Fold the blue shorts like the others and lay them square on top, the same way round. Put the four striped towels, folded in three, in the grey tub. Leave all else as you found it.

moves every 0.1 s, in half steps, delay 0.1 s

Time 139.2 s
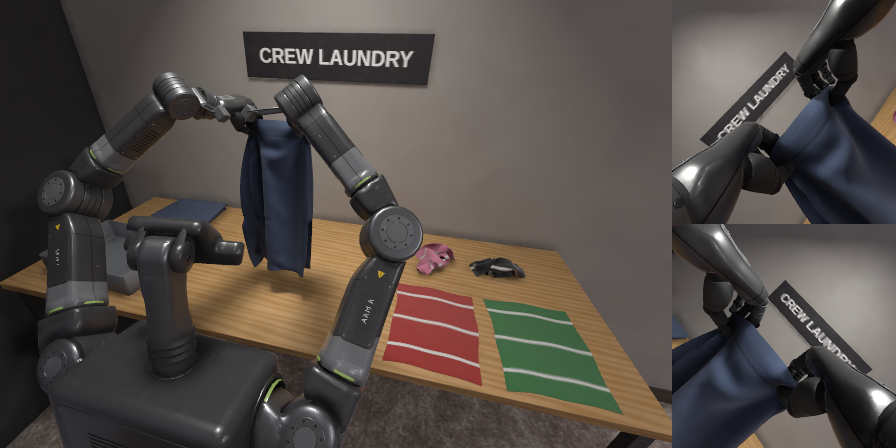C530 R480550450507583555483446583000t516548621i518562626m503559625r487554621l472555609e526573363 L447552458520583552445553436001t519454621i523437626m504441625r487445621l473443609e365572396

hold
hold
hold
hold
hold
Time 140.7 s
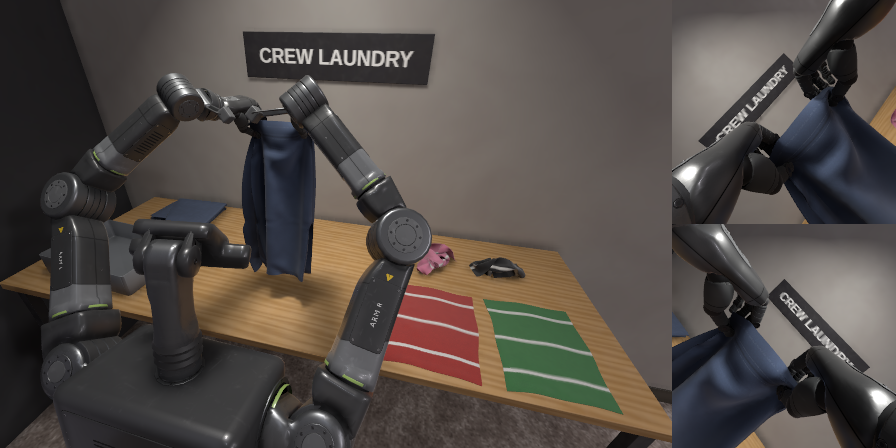C530 R482550449507583555482447583000t516548621i518562626m503559625r487554621l472555609e529573361 L449552457520583552445553435001t519454621i523437626m504441625r487445621l473444609e368572394

hold
hold
hold
hold
hold
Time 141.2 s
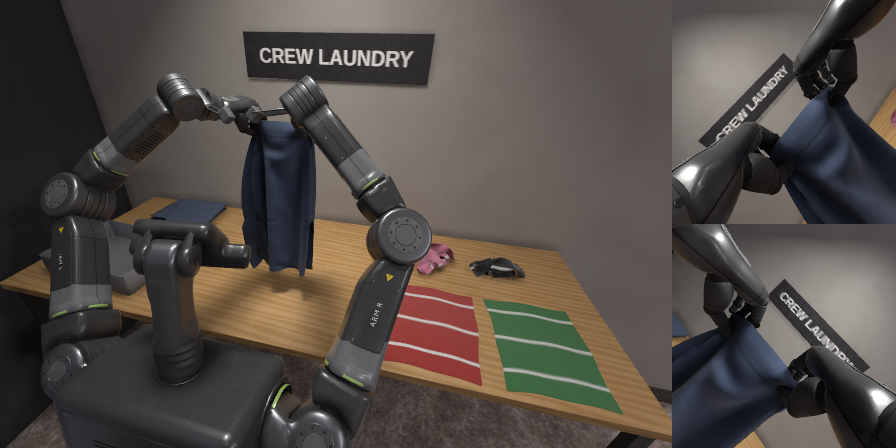C530 R482550449507583555482447583000t516548621i518562626m503559625r487554621l472555609e529573361 L449552457520583552445553435001t519454621i523437626m504441625r487445621l473444609e368572394

hold
hold
hold
hold
R506502481497504500500 L506500487497504500500
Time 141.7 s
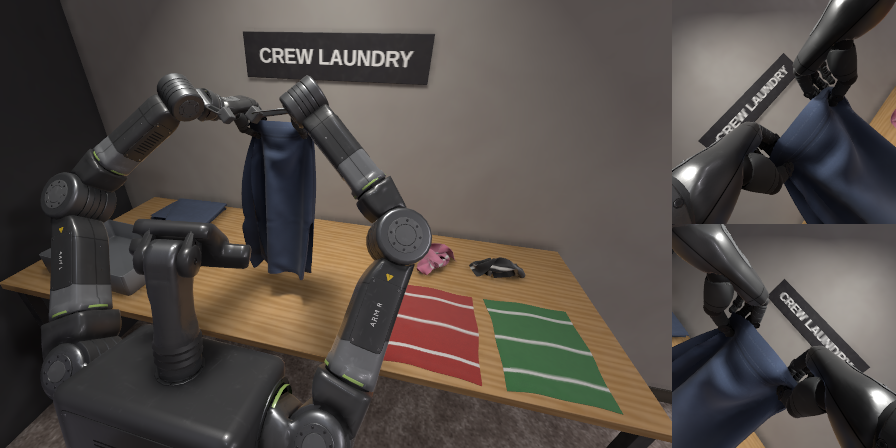C530 R482550449507583555482447583000t516548621i518562626m503559625r487554621l472555609e529573361 L449552457520583552445553435001t519454621i523437626m504441625r487445621l473444609e368572394

R510506467493508502500 L513506476493508502500
R515512452490512505500 L519512466490512505500
R519518442486516507500 L523518459486516507500
R521526433483520507500 L527526454483520507500
R521532431481522507500 L528534456483522507500
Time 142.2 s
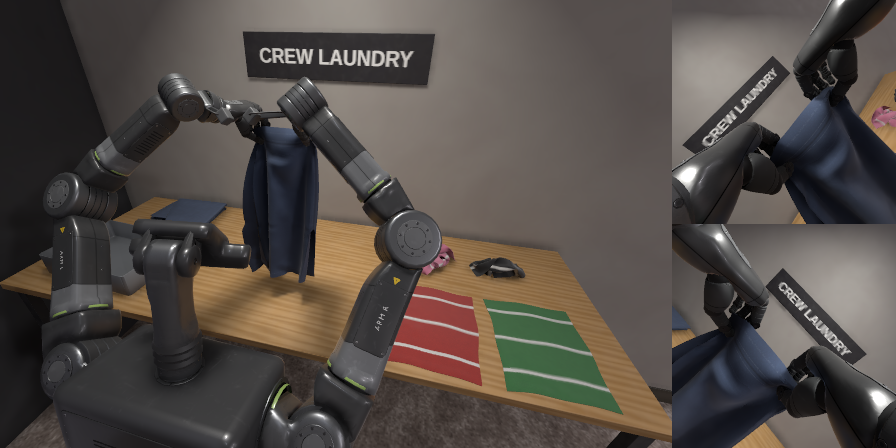C530 R484554440508587549491452587000t516548621i518562626m503558625r487554621l472555609e532572358 L453555451522587544439547437001t519454621i523437626m504441625r487445621l473444609e369573395

R517538438482520505500 L526538461485520505500
R514540451485518505500 L521540470486518507500
R509542465490512502500 L513540479490512505500
R506544478493508502500 L505544488493508502500e484518510
R498546496496504499500 L497546500r500501500e476522509
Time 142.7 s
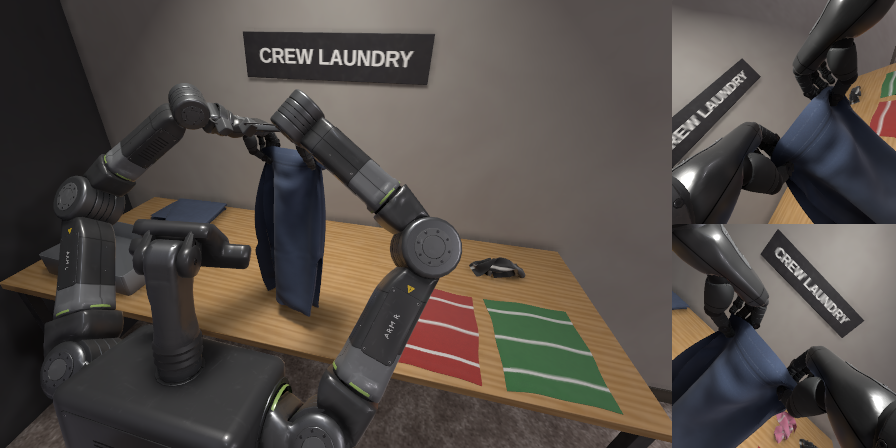C530 R488564426511593536507463593000t516548621i518562626m503559625r487554621l472555609e539572353 L459566442522593529426536443001t519454621i523437626m504441625r487445621l473444609e369576399

R491548511500502497500 L491550513500502500500e474528512
R483552525503502497500 L482554530501500498500e470536516
R480554538504500498500 L477556541503500497500e466540515
R476558546504500498500 L475558550505500497500
R477558551504500498500 L475558553505500497500
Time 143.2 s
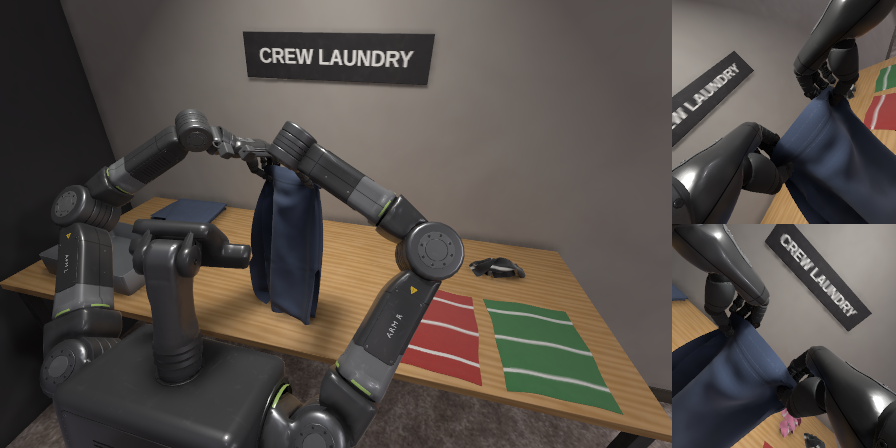C530 R486578430513593536509463592000t516548621i518562626m503559625r487554621l472555609e541576356 L457579446524593529426537444000t519454621i523437626m504441625r487446621l473444609e362584402

R479556551 L477556551
R484554549503498497500 L479554548503498500500
R489552549501496498500 L485552545
R492550549500494500500 L487550542502494501500
R495550549500492500500 L487550542499492502500e495518506
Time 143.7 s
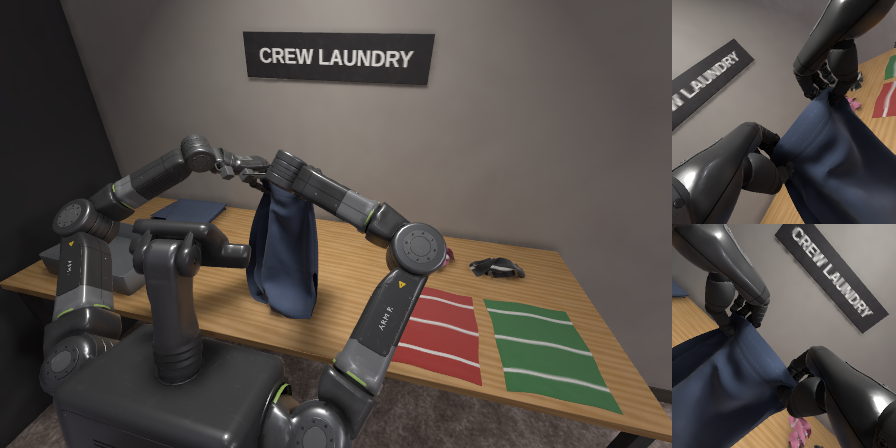C530 R481593444514592537508461592000t516548621i518562626m503559625r487554621l472555609e538583364 L452594460525592531426539445000t519454621i523437626m504441625r487446621l473444609e357594405

R496548550500492500500 L489548540499490502500
R498548551499490502500 L489548540499488502500
R498546551499488502500 L489548540499488502500
R501548554499488502500 L492548543499488502500
R502546555497488503500 L494546543497488500500
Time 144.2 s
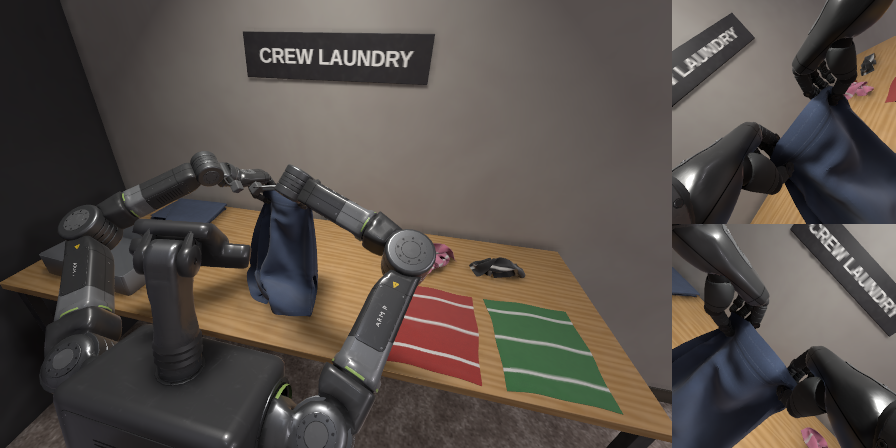C530 R480606457510592537500463593000t516548621i518562626m503558625r487554621l472555609e537591371 L449608471521592532431537438000t519454621i523437626m504441625r487446621l473444609e356599407

R506546553497490503500 L500546543496488502500
R509546553499490502500 L503546542496490502500
R512546553499492502500 L506546542496492502500
R512546553496492502500 L507546543496492502500e527516515
R512546553496494502500 L509546545496494502500e535512517
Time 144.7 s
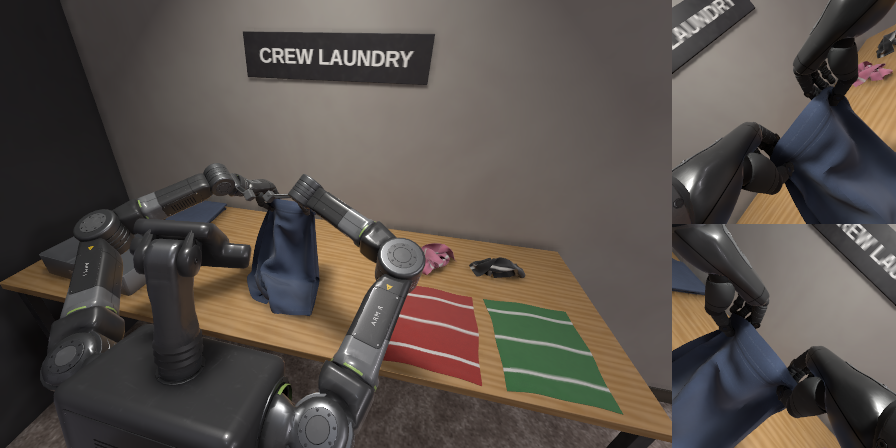C530 R481619471505594535493466594000t516548621i518562626m503558625r487554621l472555609e535600377 L449621482517594530436534431001t519454621i523437626m504441625r487446621l473444609e360604411

R515546553496494502500 L510544546494494500500
R515542553496494502500 L510542546494494500500
R515546553496496502500i502477491 L512548547495494503500
R516544554496496502500 L513546549495494503500
R516544554494496500500 L515542547495496503500
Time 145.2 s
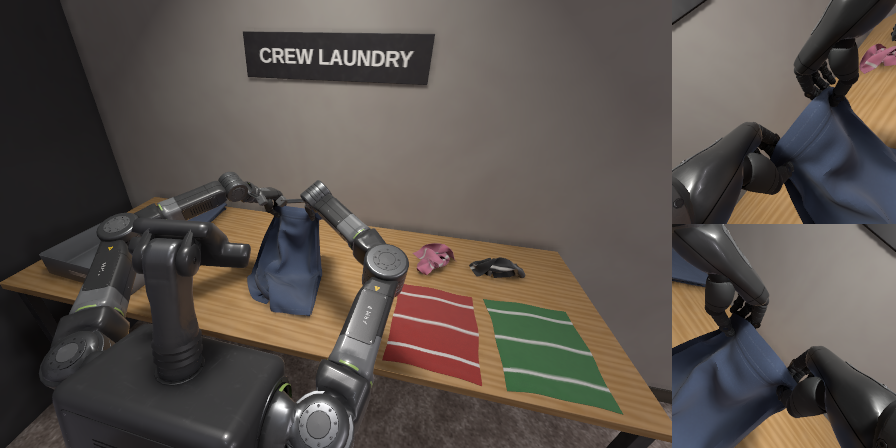C530 R484632485502596530488471595000t517548621i520562626m503558625r487554621l472555609e529608383 L452633495515596526440529426001t519455621i523437626m504441625r487446621l473444609e370608415

R515538547494496500500t501523487r500499500 L513536540496496502500
R512530537496498502500 L511528533496498502500
R510520528499498502500 L507520525497498500500
R508514518 L507514517499498502500
R505506507500500500500
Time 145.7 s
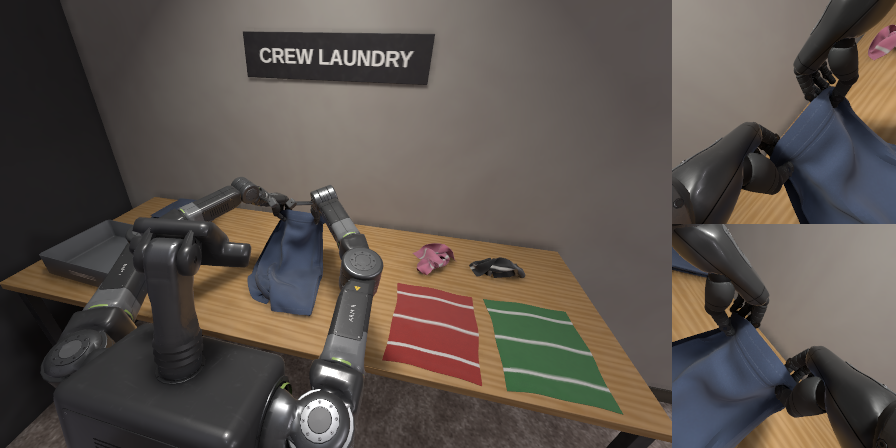C530 R487642497499597524486476596000t519548621i526560626m504557624r487554621l472555609e516614388 L455643505513597521441524423001t519455621i523437626m504441625r487446621l473444609e382614418

hold
L500496497
L500496497
hold
R503498497
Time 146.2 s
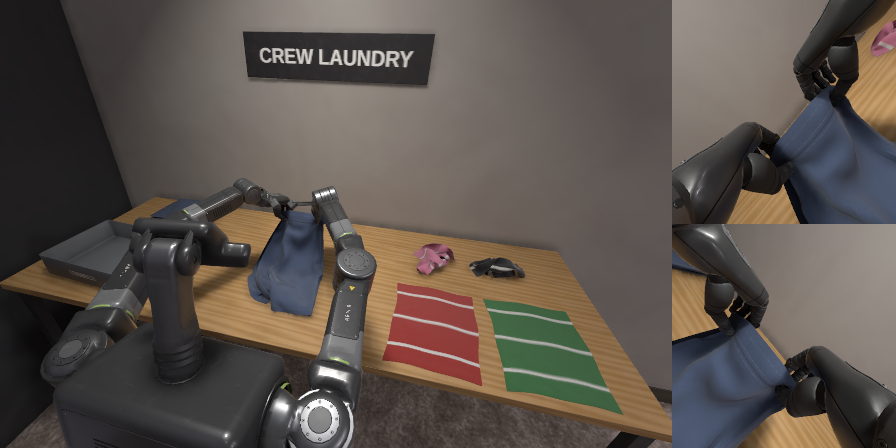C530 R487643498499597524486476596000t519548621i526560626m504557624r487554622l472555609e513615389 L455644507512597521442524422001t519455621i523437626m504441625r487446621l473444609e384614419

hold
R501496493 L500496494 B501500500
R501496490 L501496490 B502500500
R502498486 L501496487 B504501500
R502498483 L499498486 B506501500
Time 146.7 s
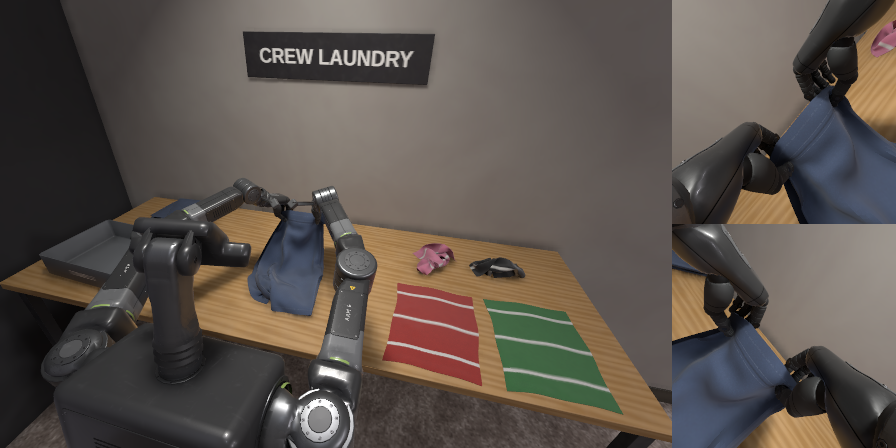C530 R487642498499597524486476596000t519548621i526560626m504557624r487554622l472555609e514615389 L455644506512597521442524423001t519455621i523437626m504441625r487446621l473444609e384614419

R500498482 L498498485 B507501500
R501498480 L499498480 B508501500
R503496476 L500496476e484492497 B509502500
R500496473 L498496475 B511502500
R499498470 L498496472 B512502501
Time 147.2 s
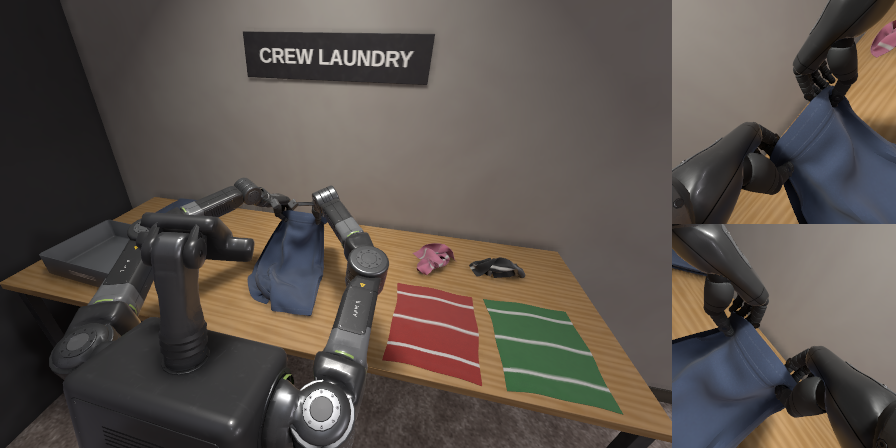C530 R488643498499597525486476596000t519548621i526560626m504557624r487554622l472555609e522615391 L455644506512597521442524423001t519455621i523437626m504441625r487446621l473444609e380613422

R499496470 L499496470 B513502501
R501496466 L499498467 B514503500
R499496465 L498498466 B514503500
R501498466 L498498466 B515503500
R500498463 L499496465 B516502500
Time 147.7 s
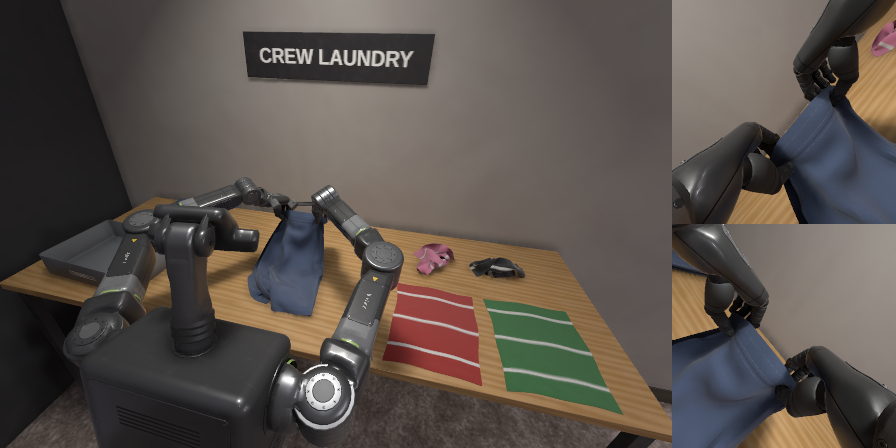C530 R488643498499597525486476596000t519548621i526560626m504557624r487554621l472555609e531614395 L455644506512597521442524422001t519455621i523437626m504441625r487446621l473444609e374612428

R500498463 L499496465 B516503500
R500500463 L499498465e480494493 B516503501
R499496462 L497496463e482490493 B516503501
R499496462 L499496462 B516503500
R500496463 L499496462 B516503500
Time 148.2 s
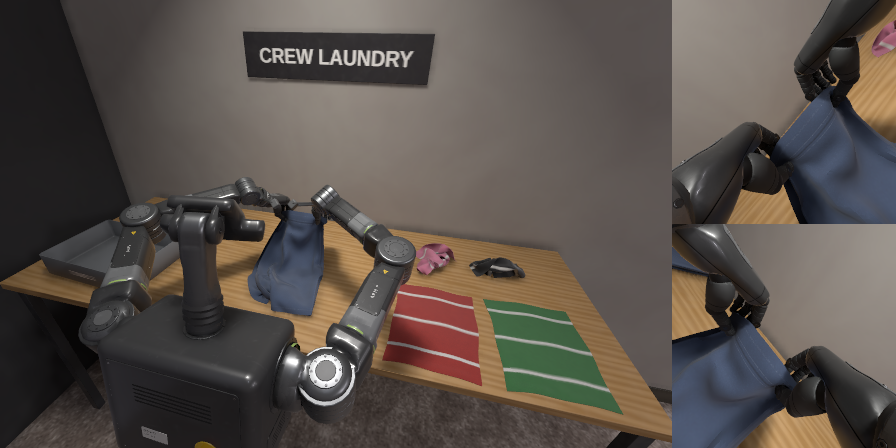C530 R487643498499597525486476596000t519548621i526560626m504557624r487554622l472555609e539613400 L455644507512597521442524422001t519455621i523437626m504441625r487446621l473444609e368610435

R499498465 L499498465 B515502500
R499498465 L498498466 B515502501
R501496466 L499496467 B514503500
R501496469 L498496469 B514503500
R498498472 L498498472 B513502500
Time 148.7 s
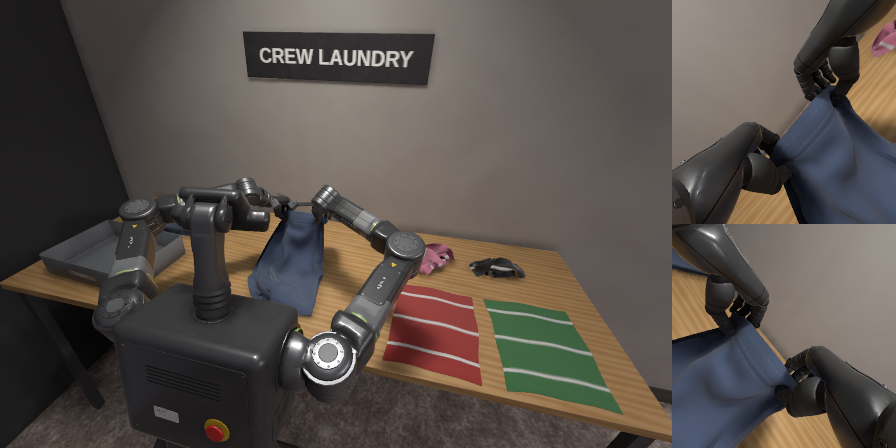C530 R488643498499597525486475596000t519548621i526560626m504557624r487554621l472555609e546612405 L455644506512597521442524422001t519455621i523437626m504441625r487446621l473444609e364609442

R500498473 L500496473500502500500 B512502501
R501498474 L501496474 B510502500
R498496477 L498496477 B509501500
R499496480 L499498480 B508501500
R502498483 L500498484e497496497 B507501500
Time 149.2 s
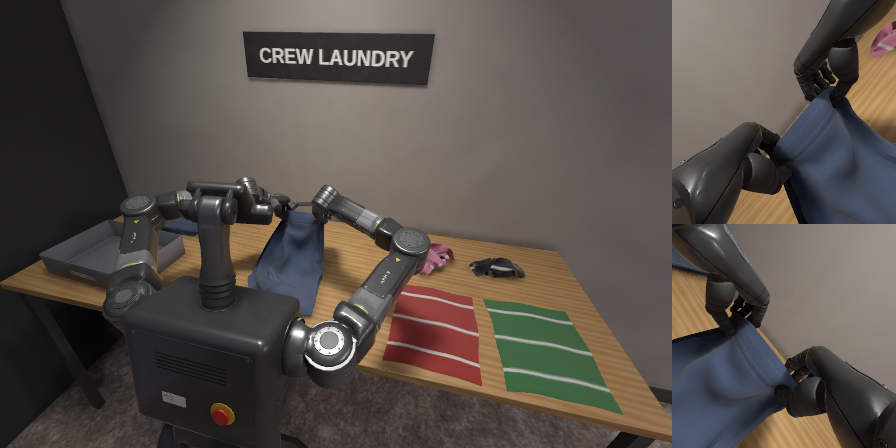C530 R488643498499597525486476596000t519548621i526560626m504557624r487554621l472555609e549612409 L456644506512597521441524423001t519455621i523437626m504441625r487446621l473444609e362609447

R501498487 L501498487e501492498 B505501500
R501498490 L499496489 B504501501
R499498492
hold
hold
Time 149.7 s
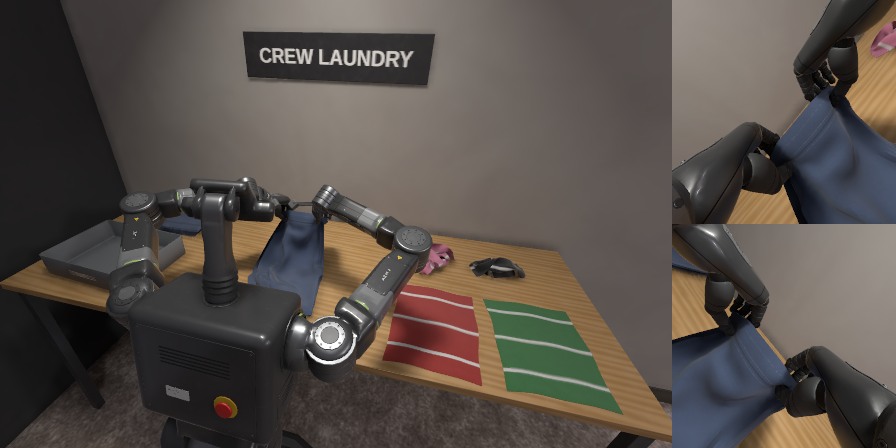C530 R488643498499597524486476596000t519548621i526560626m504557624r487554622l472555609e551612410 L455644507512597521441524423001t519455621i523437626m504441625r487446621l473444609e361608449

hold
R501498498
hold
hold
hold
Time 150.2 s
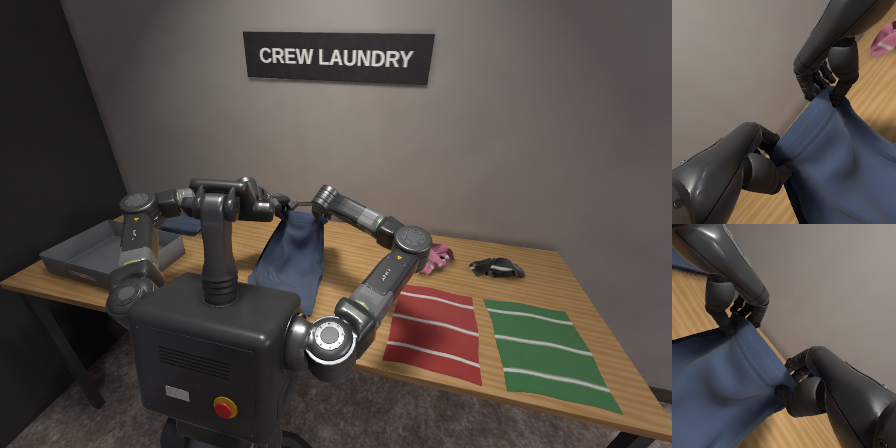C530 R488643498499597524486476596000t519548621i526560626m504557624r487554622l472555609e551612410 L455644507512597521441524423001t519455621i523437626m504441625r487446621l473444609e361608449

R502502501 L502502501
R502508507499502502500 L502508507497500500500
R504516514496502502500 L504514514496498502500
R506522521494502500500 L506518521494498500500
R507528525493502502500 L507526525494498500500
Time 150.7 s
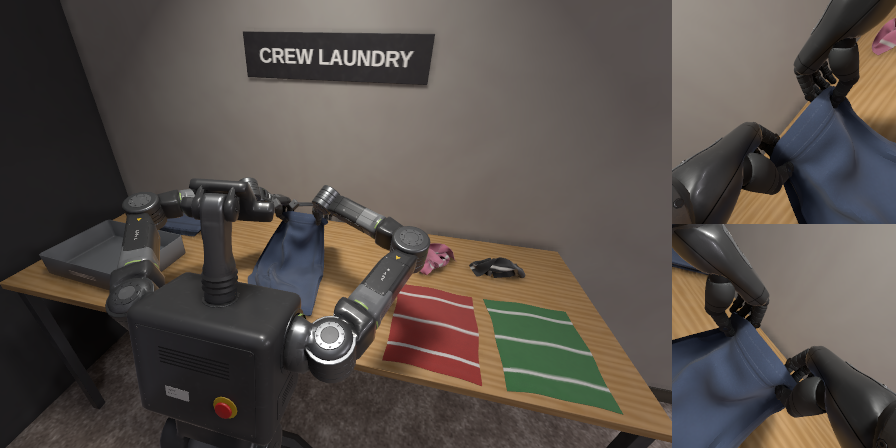C530 R488645501499597522487478597000t519548621i526560626m504557624r487554621l472555609e550613411 L456646509511597519442522422001t519455621i523437626m504441625r487446621l473444609e362609450

R509532529493502502500 L506530529493498502500
R508534531493502502500 L506532529493498502500
R508534531493504502500 L508532531492496501500
R508534531492504503500 L508532531492496501500t501475486
R509534529492502503500i494480492 L506534529492498503500
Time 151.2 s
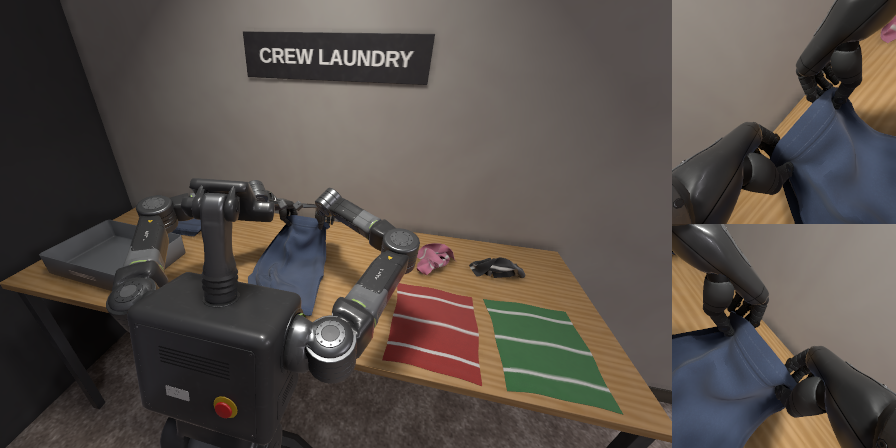C530 R490654509497599516489484598000t519548621i526560626m504557624r487553621l472555609e545617416 L458655517510599512444516419001t519455621i523437626m504441625r487446621l473444609e369613453

R508534528493500502500 L506534529492500503500
R508536528493500502500 L506534529493500502500e535518512
R506536529493500502500i496479491r500499500l500499500 L505534531493500502500e536518510
R508536531492502503500t502524487 L505536531492500503500e542522510
R508536531490502502500 L506536529490498502500e545526510
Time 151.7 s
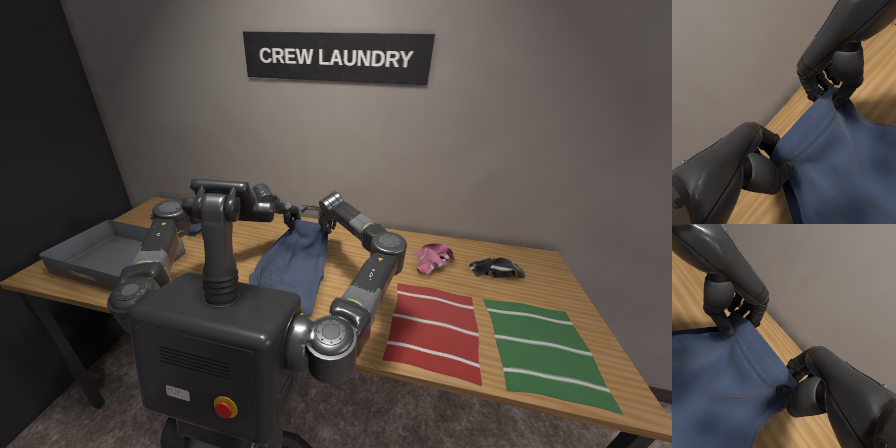C530 R491665517495600508490492599000t517548621i522561626m503557624r487553622l472555609e539622420 L460665525508600505443508418001t519455621i523437626m504441625r487446621l473444609e377617456

R509536529492500501500i499478491 L505536528492498501500e545530510
R507532522493500502500m501492497 L505532525493500502500e543526506
R505524518494500500500 L504524520495500503500
R505518512496500502500 L504518514496500502500
R503514508497500500500r500499500 L502512510497500500500
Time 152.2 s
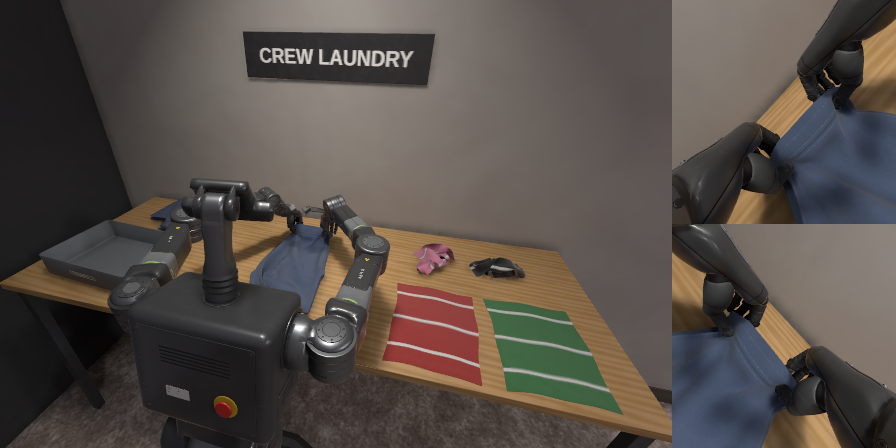C530 R493673523493600501490499600000t518548621i524561626m503557625r487553622l472554609e528627425 L461674531506600497444501417001t519455621i523437626m504441625r487446621l473444609e387623457

Ri495478491m501492496
hold
hold
Ri501476490
hold
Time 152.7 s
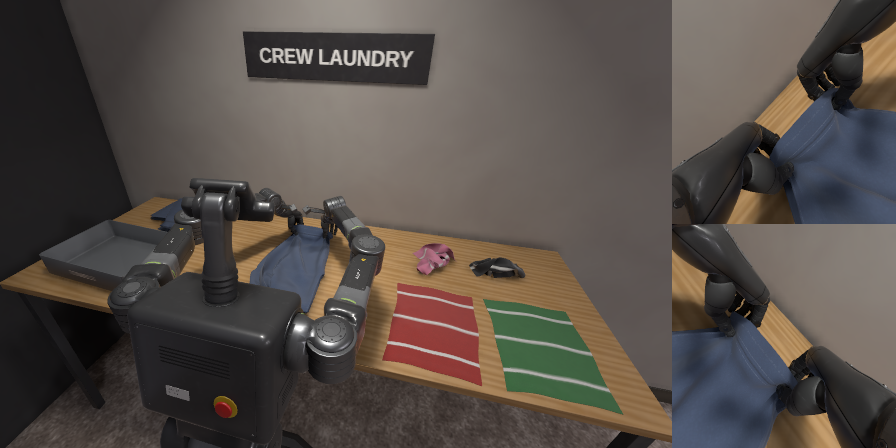C530 R493675524493600499490500599000t517549621i518562627m503557624r487552622l472554609e525628426 L461676533506600496443500418001t519455621i523437626m504441625r487446621l473444609e390625458

hold
R501498498
Ri497476490 Lt500478488i497521492
Rt499515492i497481493m501494498r500501500l500501500 Lt499485493i497517494m500506497
R501496498t497499500i496490497m501499500r500504500l500504500 L500498500t499487495i498515495m500505498
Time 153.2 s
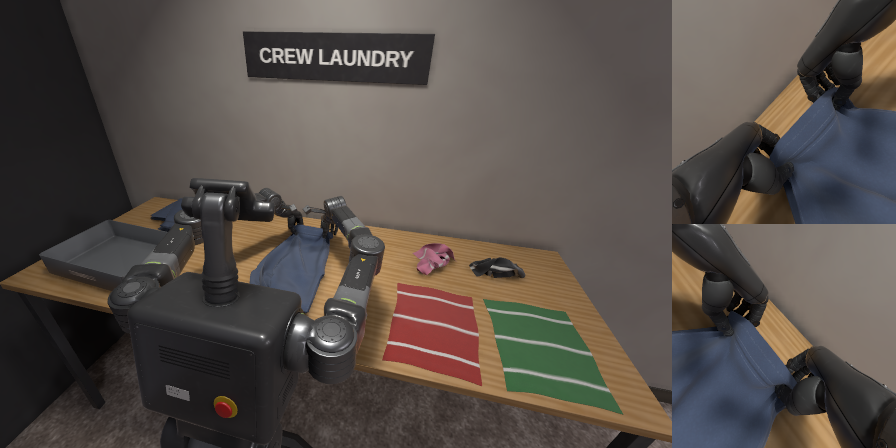C530 R493675525493600499490500600000t520549621i526561627m504556624r487552622l472554609e525628426 L461676533506600496444500417001t518455621i522437626m504441625r487446621l473444609e390625458

Rt495486503i496498499m500504501r500507500l500506500 Lt498493497i499513496m500503499r500498500l500498500
Rt496484504i498498499r500507500l500506500 L500498500t498503501i499507498m500501500r500496500l500496500
Rt497486503i499499499m500504501r500505500l500504500 Lt497510502i499504499m500499500r500494500l500494500
Rt499494501m500501500r500503499 Lt497510502i499503499
Rt500499500 Lt497508501
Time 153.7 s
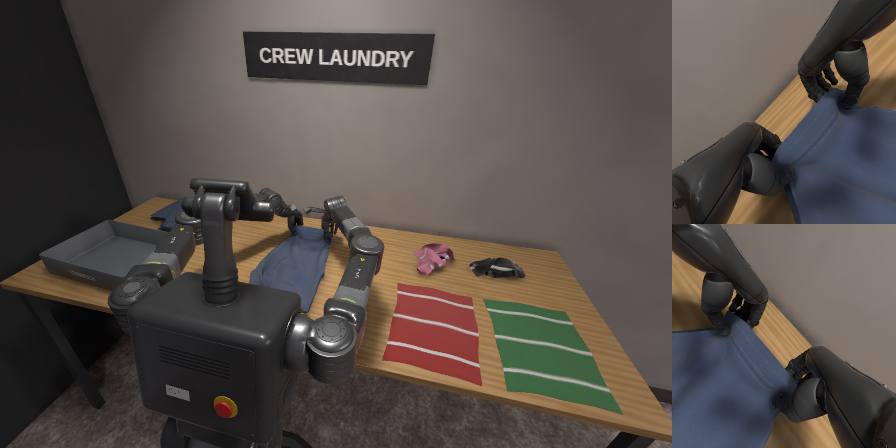C530 R493675525493600499490500600013t515533625i521559626m504560626r487561622l472561609e524628426 L461676533506600496444500417008t517463624i521439626m504441625r487441621l473439609e391625458

Rt500500499i500502500m500501500r500502500l500502500 Lt498507500i499500499m500498500r500497500l500497500
R500496497t500499500i500503500m500503500l501503500 L500496497t498506500i499498499m500497500r500497500l500497500
hold
Rt500499500l500502500 Lt500499500i500498500
Rt500498500i500502500m500502500r500501500l500502500 Lt501500500i501497501m500497500r500497500l500497500
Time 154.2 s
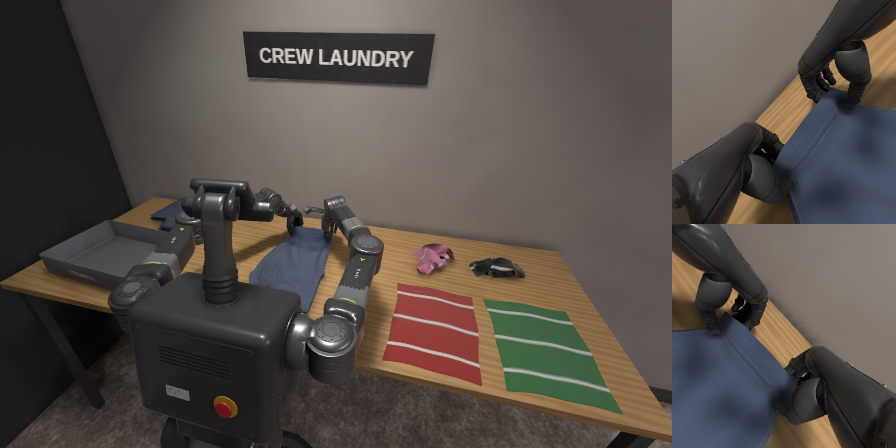C530 R493675525493600499490500600016t515531625i521562625m504563625r487563622l473565609e524628426 L461676534506600496444500417020t514472624i520438625m504437625r487437621l473435609e391625458

R500496497t500497500i500503500m500502500r500503500l500503500
Rm500502500r500502500 L501496498
hold
Rt500498500i500502500m500502500r500501500l500502500 L501496496t500502500i500498500m500498500r500498500l500497500
Rt500497500i500503500m500503500r500503500l500503500 Lt500503500i500497500m500497500r500497500
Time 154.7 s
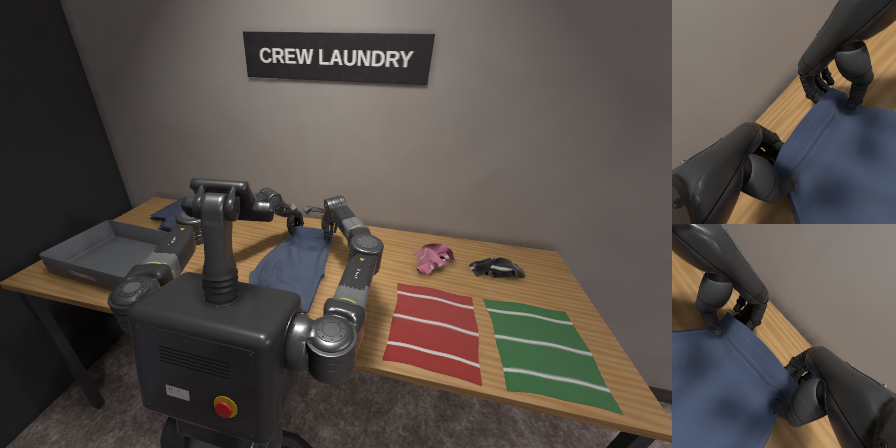C530 R493675525493600499490500600022t515528625i521565626m504565625r487566622l473568609e524628426 L461675534506600496444500417022t515472624i521435626m504435625r487434621l473432609e391625458

R500496497 L500494497t500502500
hold
Rt500498500i500501500m500502500r500501500l500502500 Lt500502500i500498500m500498500r500498500l500498500
Rt501497500i500503500m500503500r500503500l500503500 Lt500503500i500497500m500497500r500497500l500497500
R501496496t501498500i500501500m500501500r500501500l500502500 L500496497i500498500m500498500r500498500
